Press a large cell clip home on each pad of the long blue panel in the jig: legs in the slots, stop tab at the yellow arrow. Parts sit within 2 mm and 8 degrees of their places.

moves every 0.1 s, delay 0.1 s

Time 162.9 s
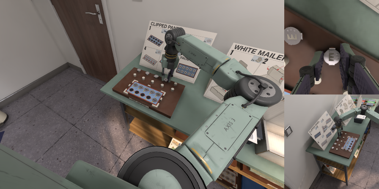C550 R535616380500600500600500500025e576563300

hold
R500499500
R500495500
R499490499500499500500
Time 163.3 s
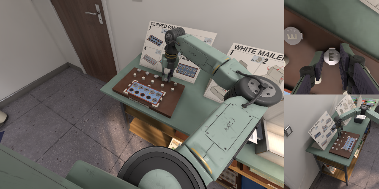C550 R535615380500600500600500500025e576563300

R493489491500493500500
R486490482500485500500
R477494472500476500500
R471498464500469500500
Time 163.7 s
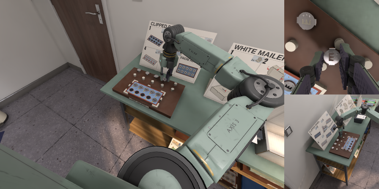C550 R530611373500600500598499521025e578561298

R467500459499465501500
R466500458499465501500
R467500459499465500500
R468501461499466500500e502507499
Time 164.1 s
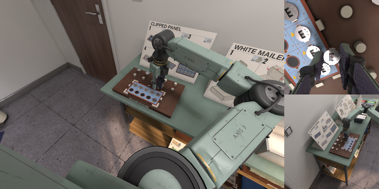C550 R516611356501600501574499567025e581561294

R474503469499472501500e500509502
R481506477499480501500e500508502
R490507487499489500500
R496507496499496500500
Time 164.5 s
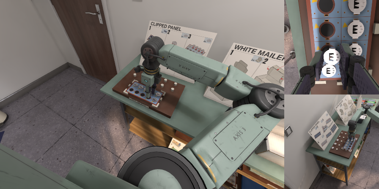C550 R507613345500600501550499586024e581564294

hold
R500502500
hold
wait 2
R500502500500499500500
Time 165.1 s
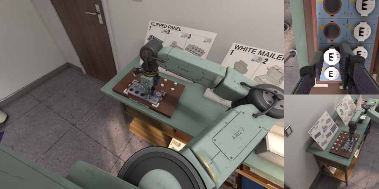C550 R507614345500600500550500587024e581565294

R500505500500498500500
R500506500500498500500
R500505500500499500510
R500503500500500500506
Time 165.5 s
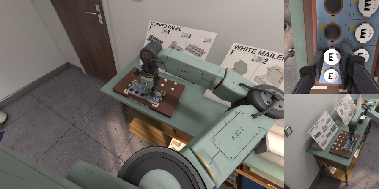C550 R507616345500600500548500588026e581566294

hold
hold
R500500500
R500496500
R500492500500500500490
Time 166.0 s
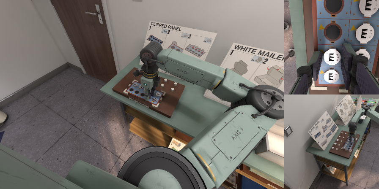C550 R507616345500600500548500588031e581566294

R500493500500500500478
hold
hold
hold
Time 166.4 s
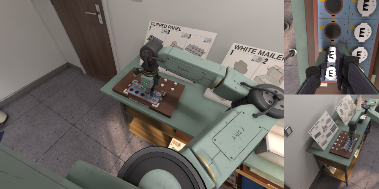C550 R507614345500600500548500588008e581565294

hold
R500501500
R500504501
R501508501
R501510501
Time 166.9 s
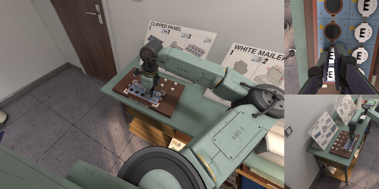C550 R507616345500600500548500588008e581566294

R500511500
hold
hold
R501500500
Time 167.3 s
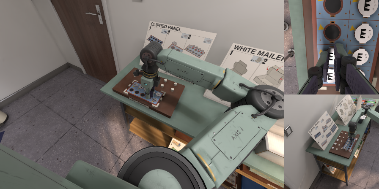C550 R507616346500600500548500588008e581566295

R501490502499499500526
R504484511500496500500
R507484521501493500500
R512492535500489500500
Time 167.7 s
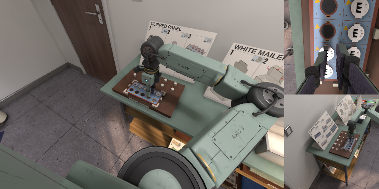C550 R509611350500600500543500590022e580564296

R515498545500485500500
R516500549500484500500
R516500550500483500500
R516500550501483500500
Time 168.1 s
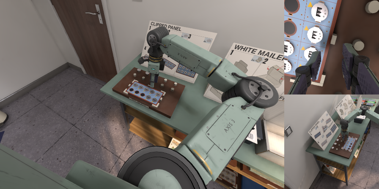C550 R515610370500600499521501598033e574565304

R516501549501484499500
R513501540501487499500
R510502529502490500500
R505504515502495500500
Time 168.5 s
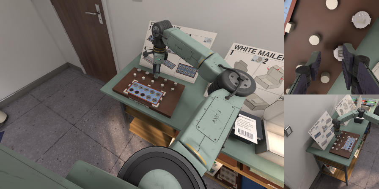C550 R521611387500600499501501600034e567565311

R501505505
R500504501
hold
hold
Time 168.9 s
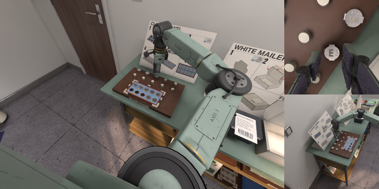C550 R521612389500600500500500600034e567566312

hold
R499505500
R499510500
R500509500
R500505500
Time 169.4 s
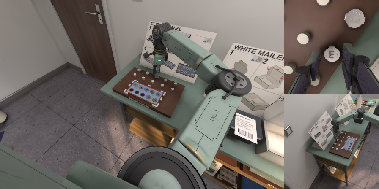C550 R521615389500600500500500600033e567567312

R500503500
hold
hold
R499500500500500500483
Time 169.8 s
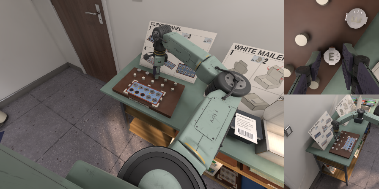C550 R521616389500600500500500600033e567567311

hold
R500500500
hold
hold
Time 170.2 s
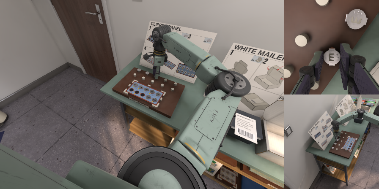C550 R521616389500600500500500600025e567567312

hold
R500499500
R500495500
R499490499
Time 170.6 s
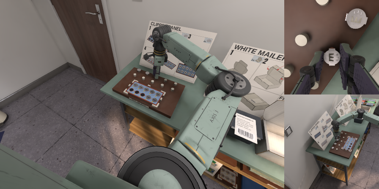C550 R521616389500600500500500600025e567567312

R494488491500503500500e502499498
R489490480500508500500e506498494
R483495469499512500500e510496489
R477498460499516500500e511497488
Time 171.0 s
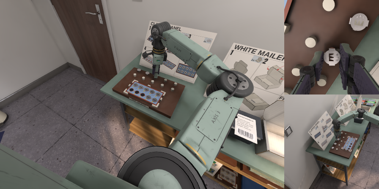C550 R518611383500600501508499600025e570566309

R474499457499517500500e511499488
R474500456499517500500
R474501456499517501500
R475501457499517501500
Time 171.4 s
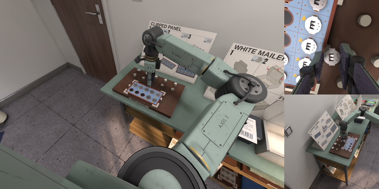C550 R507611364501600501532499595025e574565304

R480503464499514500500
R485505474499510500500
R492507487499506501500
R497507496
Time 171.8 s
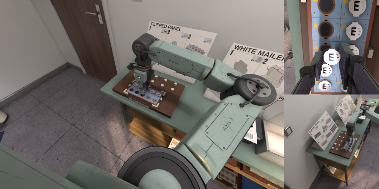C550 R499613350501600500549499587025e575564302

hold
R500501500
hold
hold
hold
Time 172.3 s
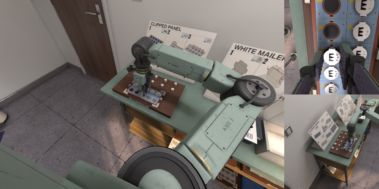C550 R499614350500600500550500587025e575564302

R500503500
R499506500
R499507500
R500505499500499500510
R500503500500500500506
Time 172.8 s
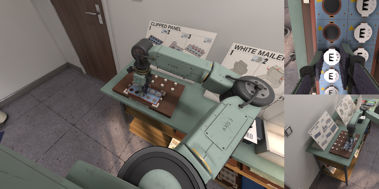C550 R499616350500600500550500587025e575565302

R500501500500500500500
hold
hold
R500496500
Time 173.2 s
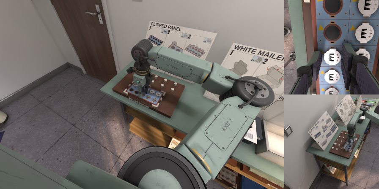C550 R499617350500600500550500587031e575565302

R500492500500500500490
R500493500500500500478
hold
hold
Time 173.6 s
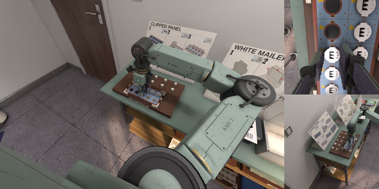C550 R499614350500600500550500587016e575564302

hold
hold
R500501500
R501504501
R501508501
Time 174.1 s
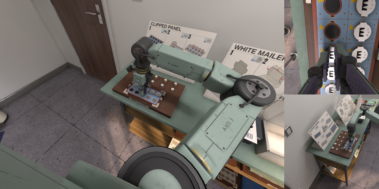C550 R499615350500600500550500587008e575565302

R501510500
R500511500
R500511500
hold
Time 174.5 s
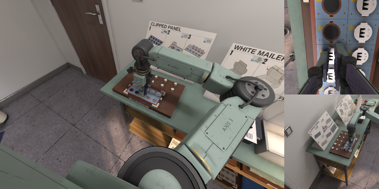C550 R499617351500600501550500587008e575566303

hold
R500500500
R500490502499498500526
R502484509500489500500
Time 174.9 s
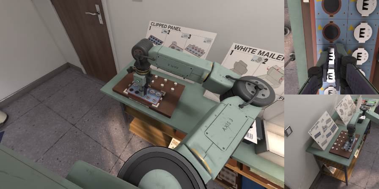C550 R499615350500600500549500587009e575564302

R503484518500478500500e494501508
R505492530500465500500e490496511
R507498540500455500500e487492513
R508499543500450500500e485499516
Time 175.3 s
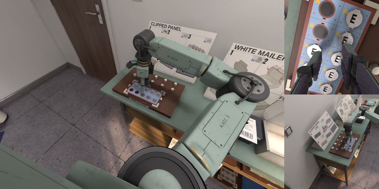C550 R501611363500600499502501600034e571563307

R508500543501449500500e484504517
R508501544501448500500e483507518
R508500543501448500500
R507500543501448500500
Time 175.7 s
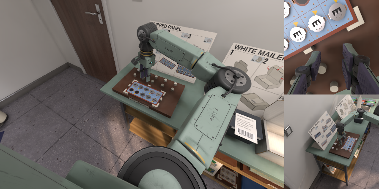C550 R504611381499600499433501574034e563565315

R507500543502450500500
R506500535502460499500
R505501525501470499500
R503504513501484500500
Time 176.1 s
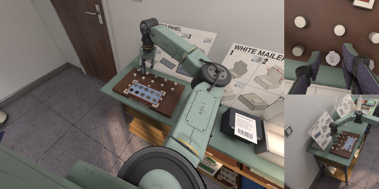C550 R507611396500600499402500522034e555566321

R501506505501495500500
R500504501
hold
hold
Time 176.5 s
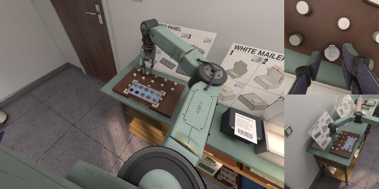C550 R507613397500600500402500517034e554567322

R500505500
R499510500
R499509500
R500505500
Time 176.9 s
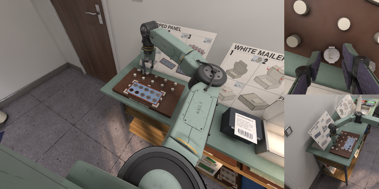C550 R507616397500600500402500517034e555568321

R501503499
R500502500500500500483
R500501500
hold
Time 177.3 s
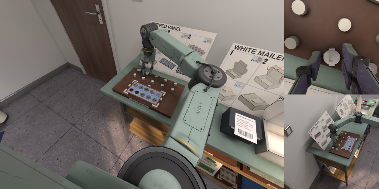C550 R507616397500600500402500517027e555568321

hold
hold
hold
R500499500
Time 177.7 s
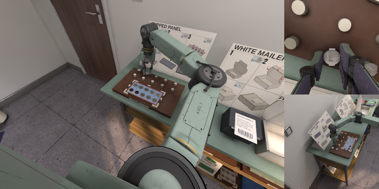C550 R507617397500600500402500517025e555568321

R500494500
R499490499500502500500
R497488492500511500500
R493490483500522500500
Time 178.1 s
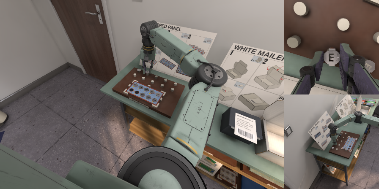C550 R506613396500600500403500524025e555567321

R490494473500535500500
R487498465500545500500
R485500461499550500500
R484500460499552500500
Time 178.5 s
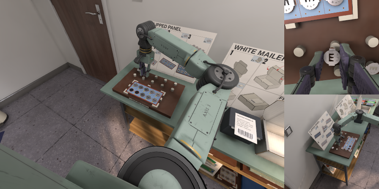C550 R501611382501600501435500576025e562564316

R485500462499552501500
R485500461499553501500e511496489
R485500461499552501500e509494490
R485501462499549500500e508493491
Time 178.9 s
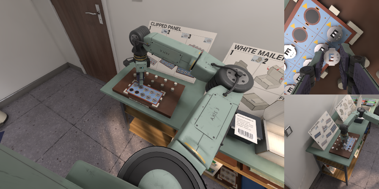C550 R495611365500600501505499600025e566561311

R487503468499542500500
R491506478499530501500
R496507489499516501500
R498506496
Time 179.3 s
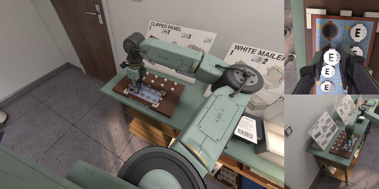C550 R491613355500600500549500587025e568560309

R499504500
hold
hold
hold
R500503500500499500500
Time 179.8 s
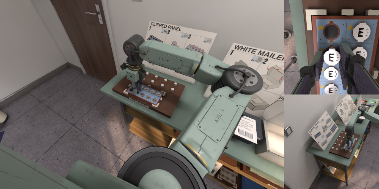C550 R491614355500600499550501587025e568560309

R500505499500498500500
R499506499
R500505500501499500510
R500503500501500500506
